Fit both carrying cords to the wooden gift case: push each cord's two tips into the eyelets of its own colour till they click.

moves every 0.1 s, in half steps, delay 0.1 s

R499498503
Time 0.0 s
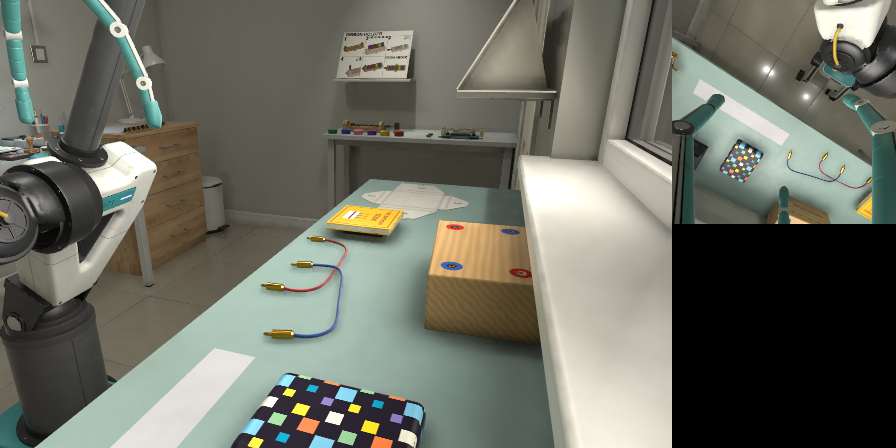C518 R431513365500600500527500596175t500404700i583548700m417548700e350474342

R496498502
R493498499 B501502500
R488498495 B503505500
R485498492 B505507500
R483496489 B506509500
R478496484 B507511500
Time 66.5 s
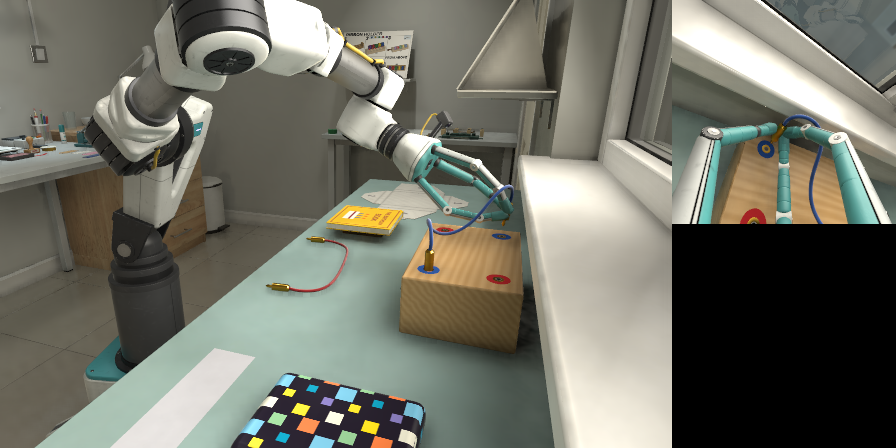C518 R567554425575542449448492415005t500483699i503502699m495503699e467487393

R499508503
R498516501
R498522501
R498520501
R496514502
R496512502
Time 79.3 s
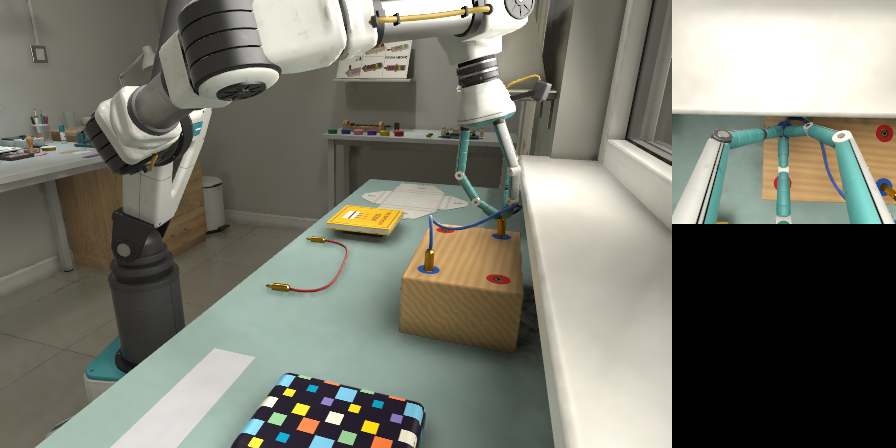C518 R567555426525596492427513433004t500492700i506503698m491504699e470494391

R497522499m499503502
R496522497m498505504
R497522495
R498524492m497506504
Ri490500499m494508504
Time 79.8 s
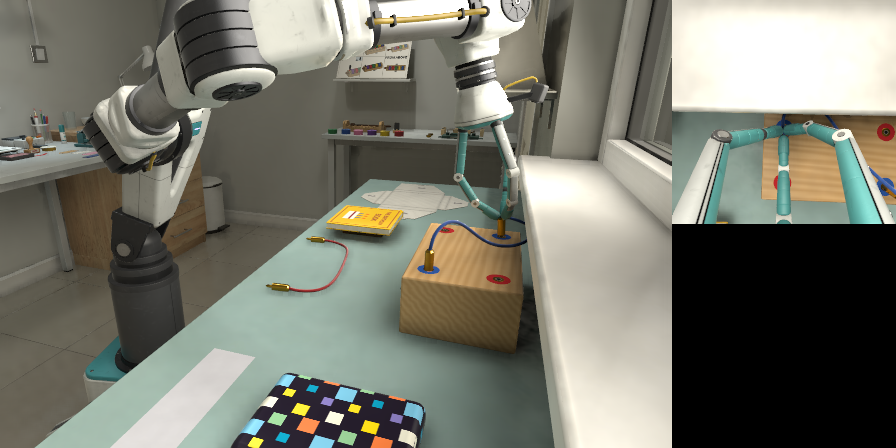C518 R567555426526596492427514433003t500492700i508501698m493503698e470495390

R501524493i492500499m492510504
R499514498t500507498i492501499m496504501
R497506504t500511498i489502499m501497499
R499502507t500512497i493501499m504494498
R498500505t500514496i495500499
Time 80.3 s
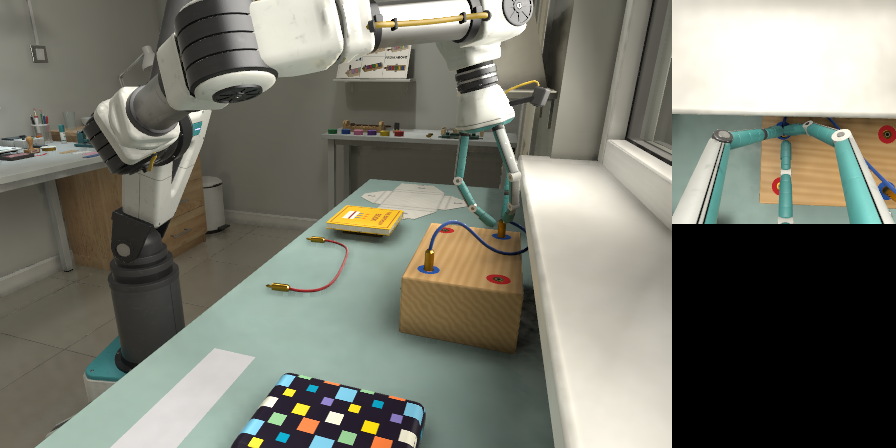C518 R567556425526596492427514433008t500493700i508502699m488510701e469495390

R497502504t500515494i495499499
Rt500515493m502497498
Rt500513494m503496498
Rm504495497
Rt500512494m505495497
R496502502t500503499i498499500m504499499
R496498502t500504499i497498500m504499500
R496496502e504510500
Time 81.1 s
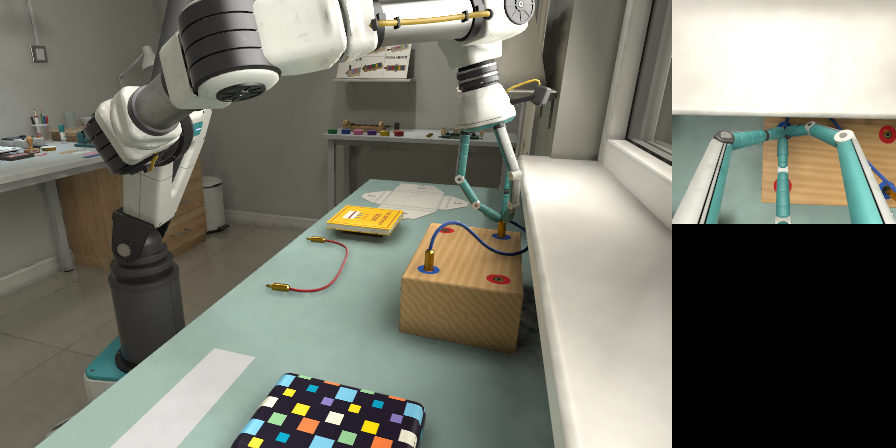C518 R568556426525596492427513433003t500495699i508504698m491503698e470495390

R496494502e508508503
Rm504499499e504510500
Rt500505498i496498499
hold
hold
